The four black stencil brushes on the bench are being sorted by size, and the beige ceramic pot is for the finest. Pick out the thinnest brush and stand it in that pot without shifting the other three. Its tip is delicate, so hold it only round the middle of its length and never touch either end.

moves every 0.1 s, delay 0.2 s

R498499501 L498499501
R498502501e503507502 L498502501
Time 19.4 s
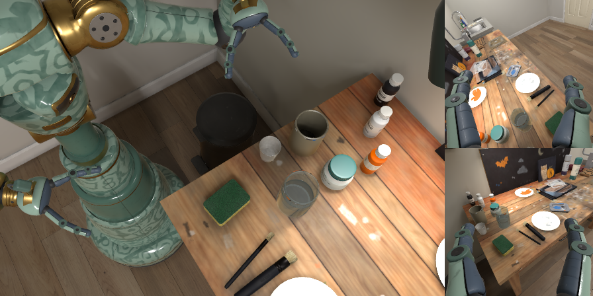C567 R449639289597523498498500400083t500451596i500549597e362671277 L512614333522526406407535488083t500550596i500451597e500663392

R499509500e507519505 L498509500e500509501
R499516500e510528507 L498516500e500516501
R498517501e510529506 L499517501e501517501
R498513501e509523505 L499512501e501513500
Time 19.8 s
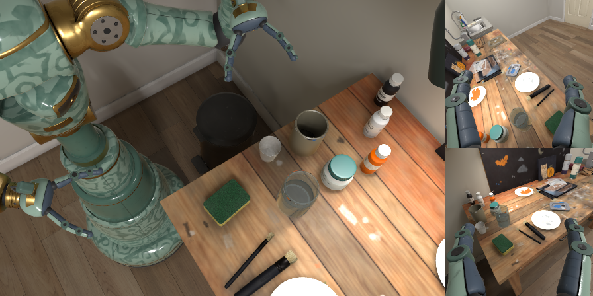C567 R449642289597523498498500400083t500450596i500549597e363675278 L512617333522526406407534488083t500550596i500451597e500665392

Re507513504 L498505501e501506500
hold
hold
hold
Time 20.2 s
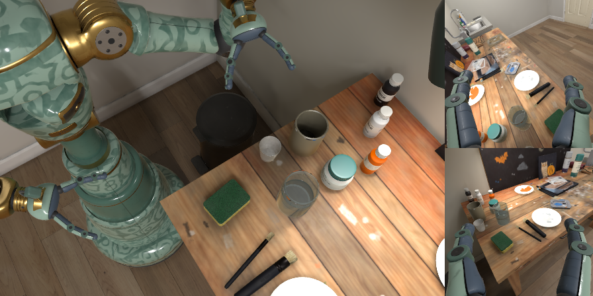C567 R449647289597523498498500400083t500450596i500549597e367684280 L512622333522526406407534488083t500550596i500451597e501671392

Lt500499500i500501500
L498501499500499501500t500490500i500512500
L498503497500497503500t500488500i500512500
L498506494501493507500t500489500i500511500
L499510492502490511500t500492500i500510500
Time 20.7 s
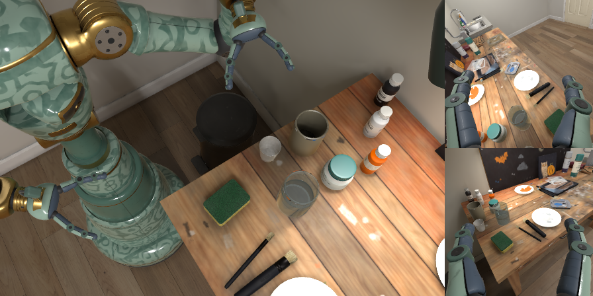C567 R449647289597523498498500400083t500450596i500549597e367684281 L512622333522527406407534487081t500546597i500454597e500671392

L499515489502487514500t500494500i500511500
L499519486502484517500t500495500i500511500
L499523483503481521500t500495500i500511500
L500526481504479523500t500494500i500511500
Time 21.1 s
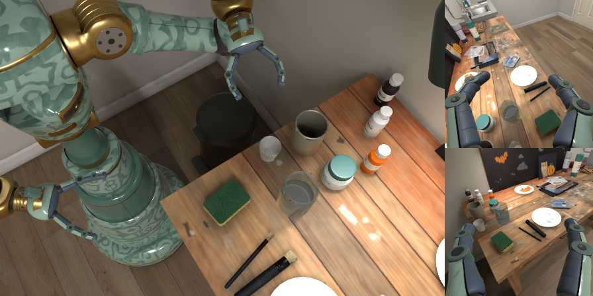C567 R449647289597523498498500400083t500450596i500549597e367684281 L513627330530533411405520475054t500534597i500469597e500671393

L500527481503478524500t500493500i500505500
L500528481503478524500t500492500i500505500
L500528481503478524500t500492499i500502499
L500529482503478524500t500493498i500514496e510472495
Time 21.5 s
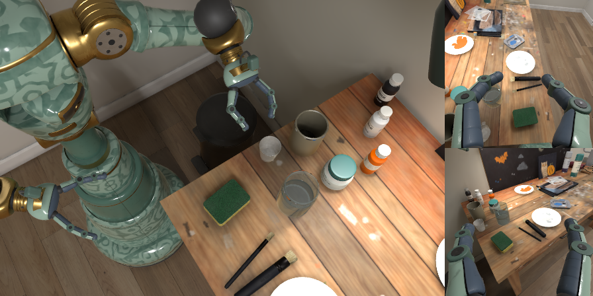C567 R449647289597523498498500400083t500450596i500549597e367684281 L513638322542549423415492448035t500527597i500480597e502666394

L501530483503478524500t500496500i500501500e509481487
L502531483503478524500t500492499i500511497e507499475
L501532482504478524500t500499501i500495501
L500534481504478524500
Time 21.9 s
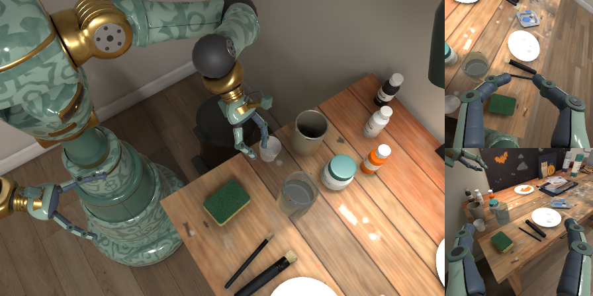C567 R449647289597523498498500400083t500450596i500549597e367684281 L514651314543568440443469424019t500518596i500488596e506656392

L500534481503479524500
L501535481503479524500e497514472
L501536481504478524500e496513474
L501537481504478524500
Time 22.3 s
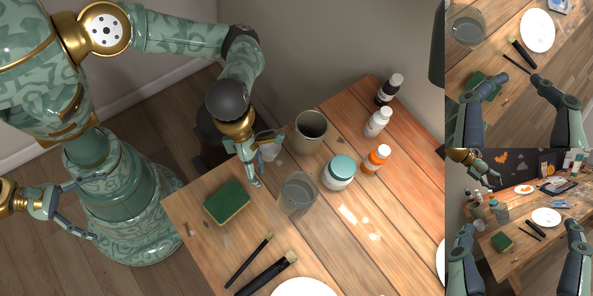C567 R449647289597523498498500400083t500450596i500549597e367684281 L516666306533584457483460410021t500516597i500485596e506663378

L502538481503479524500
L502540481503479523500
L502543481503478523500
L502545480503478523500
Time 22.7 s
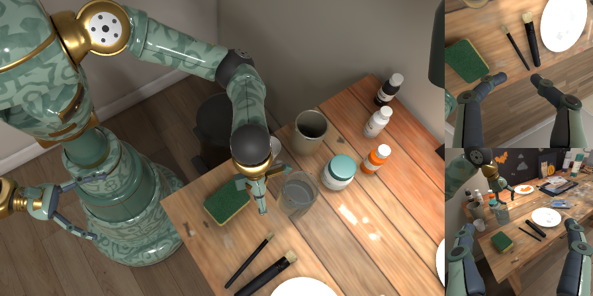C567 R449647289597523498498500400083t500450596i500549597e367684281 L516682297512594469526467409022t500517597i500484596e504669367

L502546480503480522500
L502546481503482520500
L501542484502486515500
L499537487501491510500
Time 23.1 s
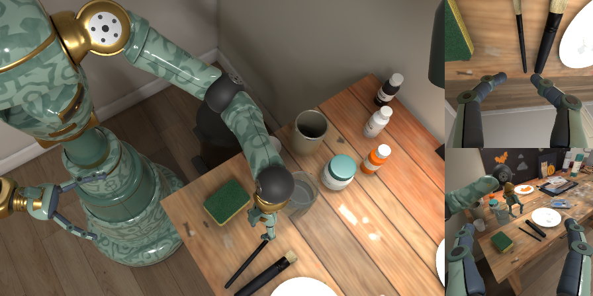C567 R449647289597523498498500400083t500450596i500549597e367684281 L517702289488596474561487422022t500517597i500483596e499675357

L499531491501495505500
L499524494
L498517497
L498510499
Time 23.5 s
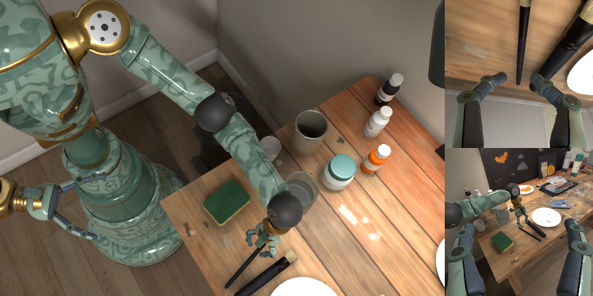C567 R449647289597523498498500400083t500450596i500549597e367684281 L518718282476593474573500432022t500517597i500483596e494677348

L499504500
hold
hold
hold
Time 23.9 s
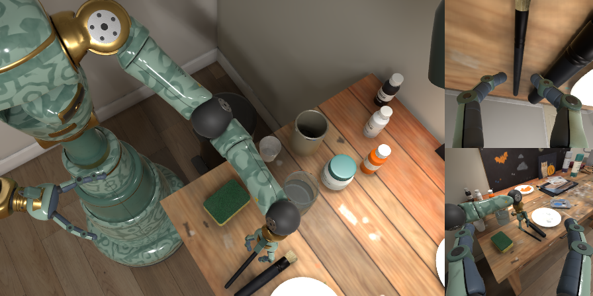C567 R449647289597523498498500400083t500450596i500549597e367684281 L518724281476593474574500432022t500517597i500483596e493677345

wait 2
L498497502
hold
L498498502
hold
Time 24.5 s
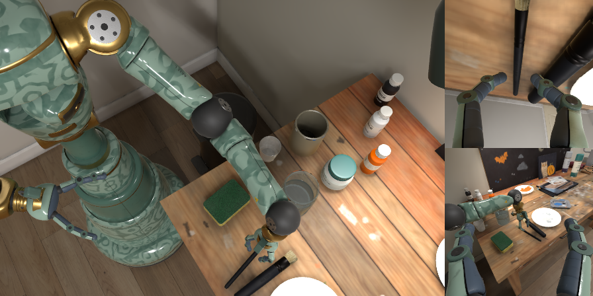C567 R449647289597523498498500400083t500450596i500549597e367684281 L517723281476593474574500432022t500517597i500483596e493677345

hold
Lt500498500i500502500
L498501501t500495499i500506499
L498503501t500498500i500502500
L498504501t500496499i500505499
L499504502t500501500i500499500
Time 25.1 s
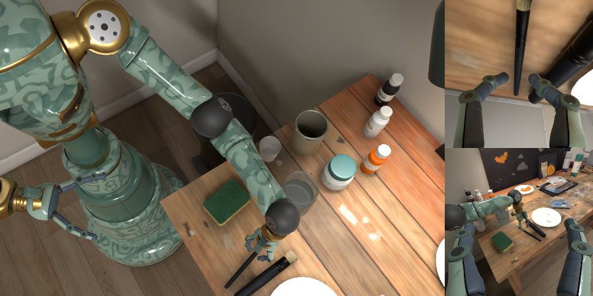C567 R449647289597523498498500400083t500450596i500549597e367684281 L517724281476593474574500432016t500514596i500486596e493678346

L499504502i500499501
L498504501i500498501
L498504501
L498504501
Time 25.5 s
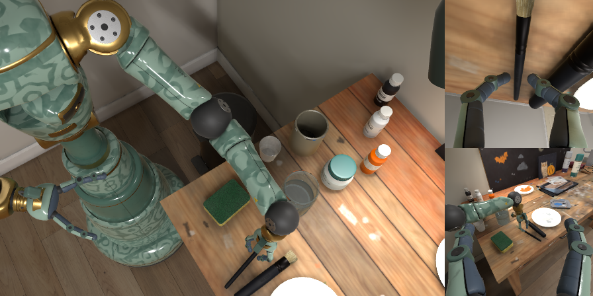C567 R449647289597523498498500400083t500450596i500549597e367684281 L517726282476593474574500432016t500514596i500487597e492678345

L498505501
L499504501
L499504501
L499504501
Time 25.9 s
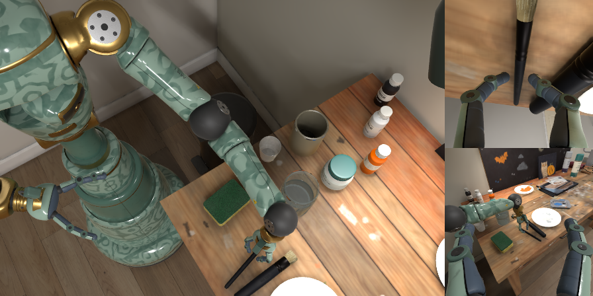C567 R449647289597523498498500400083t500450596i500549597e367684281 L517729281476593474574500432017t500514596i500486597e492678345

L499504502
L498504502
L498504501
L499499501
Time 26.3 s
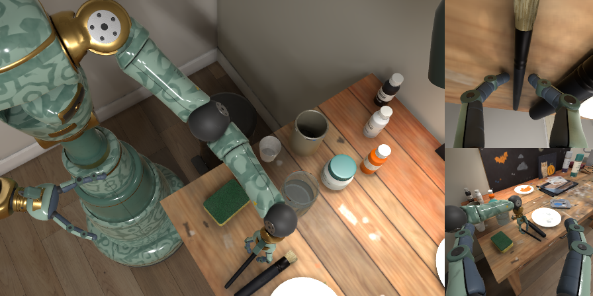C567 R449647289597523498498500400083t500450596i500549597e367684281 L517731282476593474574500432017t500514596i500486597e491678344

hold
L498499501
hold
hold
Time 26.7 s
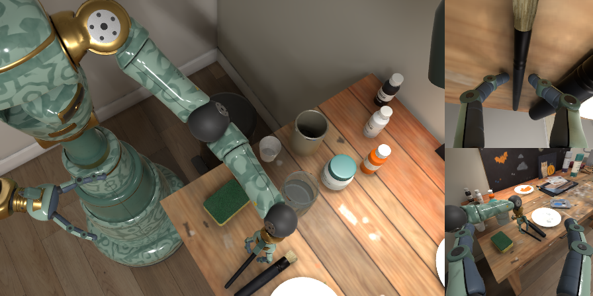C567 R449647289597523498498500400083t500450596i500549597e367684281 L517731281476593474574500432018t500514596i500486597e491678343

hold
L499501501t500496500i500504500
L498502501
L498503501t500496500
Lt500495500i500505500
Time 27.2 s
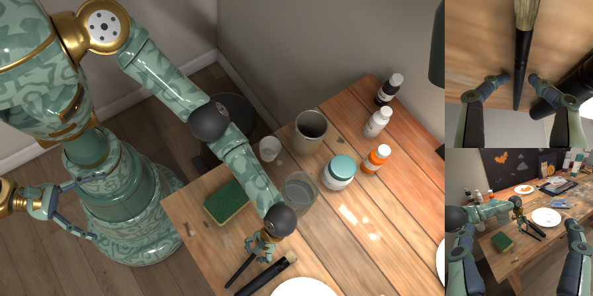C567 R449647289597523498498500400083t500450596i500549597e367684281 L517731281476593474574500432017t500514596i500486597e491678343

hold
L498503502t500495500i500505500
Lt500495500i500505500
Lt500496500i500501500
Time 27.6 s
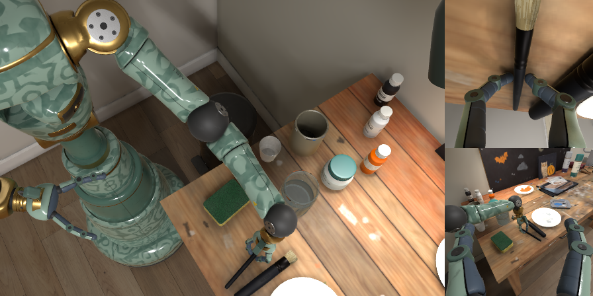C567 R449647289597523498498500400083t500450596i500549597e367684281 L518731281476593473574499432009t500511596i500490597e491678343

Lt500495497i500506497
Lt500491495i500512494
Li500512494
hold
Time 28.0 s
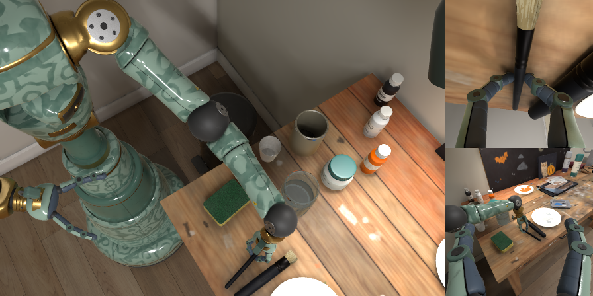C567 R449647289597523498498500400083t500450596i500549597e367684281 L518730281476593473574499432008t500510597i500491597e491678343

Li500510496
L498499502
L498494503
L498486503
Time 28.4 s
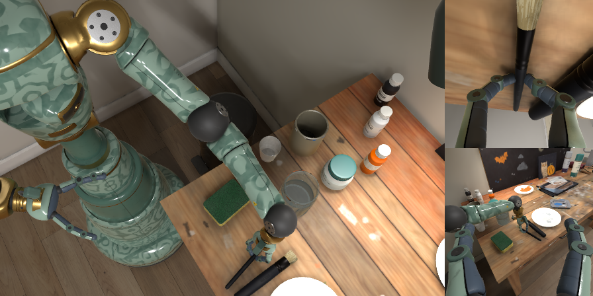C567 R449647289597523498498500400083t500450596i500549597e367684281 L517731281476593473574499432006t500509596i500493596e491678343

L499477503500500499500t500495499i500508497
L500467504502501496500t500497499i500505498
L502458507505503493500t500496499
L504453512507505489500
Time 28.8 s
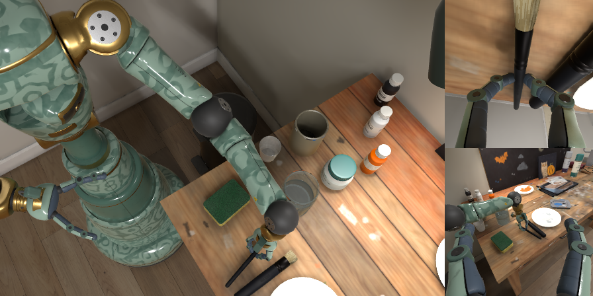C567 R449647289597523498498500400083t500450596i500549597e367684281 L517724282477594474574499432006t500509596i500492596e492678346

L506451516508506486500
L508455520509506485500
L509460523510505485500
L511465525510506485500
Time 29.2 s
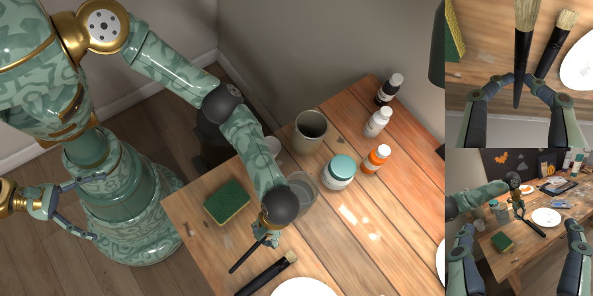C567 R449647289597523498498500400083t500450596i500549597e367684281 L520705288492599485568494427007t500509596i500491597e498673351

L512468527509506484500e514479516
L512472529509506484500e515475521
L513476531510506485500e513475522
L514480532510506485500e510479522
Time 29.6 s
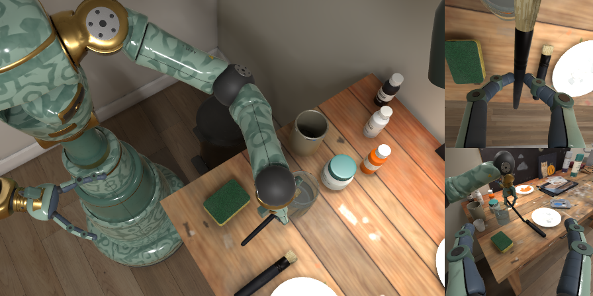C567 R449647289597523498498500400083t500450596i500549597e367684281 L526690298515599499560490420007t500509596i500491597e504666357

L514482532509506485500e507483523
L515484533509506485500e506482524
L516486535510506485500
L516488536510506484500
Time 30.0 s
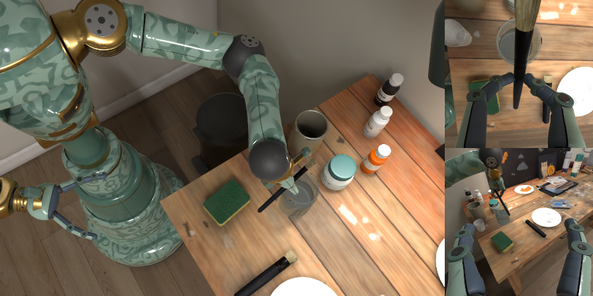C567 R449647289597523498498500400083t500450596i500549597e367684281 L533682312537592510550490414007t500509596i500491597e508656368

L516489537509506484500
L517491539509506485500
L518493540510505485500
L519496542510505484500
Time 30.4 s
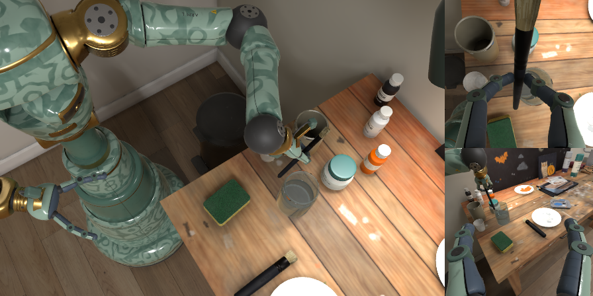C567 R449647289597523498498500400083t500450596i500549597e367684281 L541677328558579518540492409007t500509596i500491597e509650381

L520497544509506485500
L519498543508506487500
L517500537506504490500
L512501526503502494500
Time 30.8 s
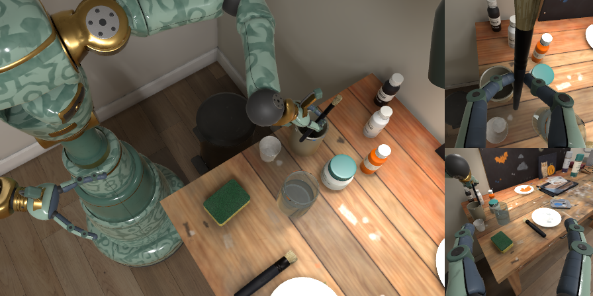C567 R449647289597523498498500400083t500450596i500549597e367684281 L550676346576561523531497405007t500509596i500491597e506643396

L507500516
L502499508
hold
L498499501
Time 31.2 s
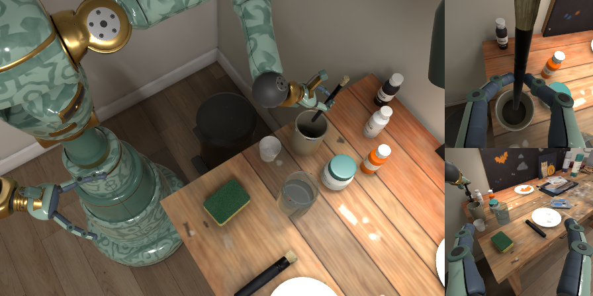C567 R449647289597523498498500400083t500450596i500549597e367684281 L555676356580555523528499404007t500509596i500491597e503638404

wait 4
L498500499
hold
hold
hold
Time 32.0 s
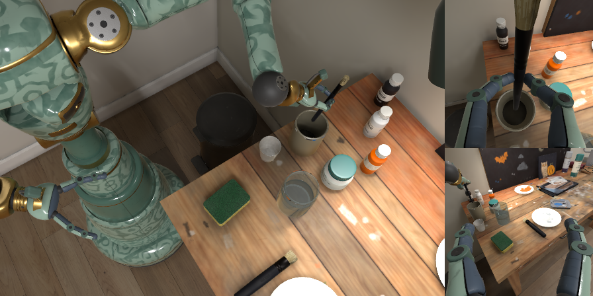C567 R449647289597523498498500400083t500450596i500549597e367684281 L555676356580555523528499404007t500509596i500491597e502637405

L499504501
L499511501500500501500
L499521500500500502500
L500530500499500503500
L500535500498500504500
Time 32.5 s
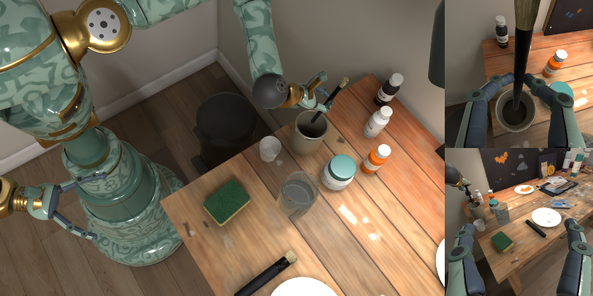C567 R449647289597523498498500400083t500450596i500549597e367684281 L555679356580555523528499404007t500509596i500491597e503638404

L500536501499500504500
L499532501499500503500
L499527500499500502500
L499521500499500502500
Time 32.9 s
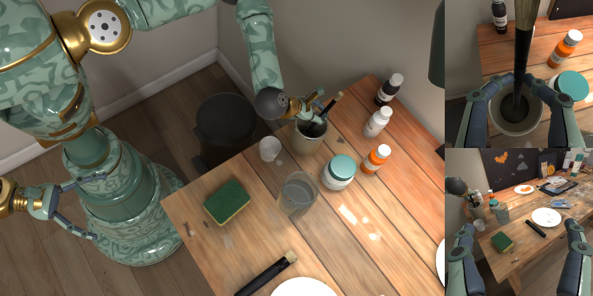C567 R449647289597523498498500400083t500450596i500549597e367684281 L556693356577560522528499404007t500509596i500491597e504642401

L498517501
L499512501500500501500
L499509501500500501500t500497499i500505498
Lt500499500i500502500
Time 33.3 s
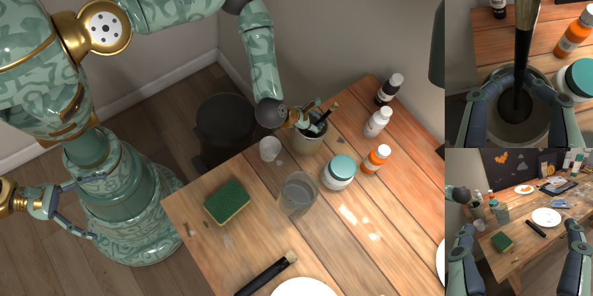C567 R449647289597523498498500400083t500450596i500549597e367684281 L556704356575562521528499404007t500509596i500491597e505645399

L498500500t500501500i500499500
L498499500t500503500i500497500
Lt500504500i500496500
Li500497500
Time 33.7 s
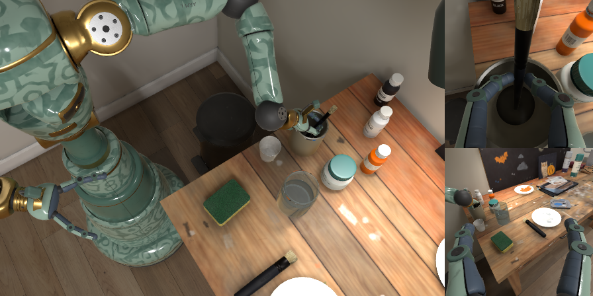C567 R449647289597523498498500400083t500450596i500549597e367684281 L556706356575563522528499404008t500510597i500491597e505647398

hold
hold
hold
hold
